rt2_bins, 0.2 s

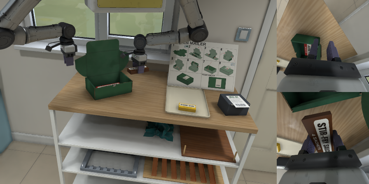R 230 -174 113, 0 0 -100, 99 15 0, 52. L 256 224 183, 0 0 -100, 98 17 0, 28. Base. Camera -960 308 659, 81 -34 -48, -35 -93 6

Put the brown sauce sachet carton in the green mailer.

0 128 165 128 128 128 128 121 128 128 128 128 128 128 179 128 128 128
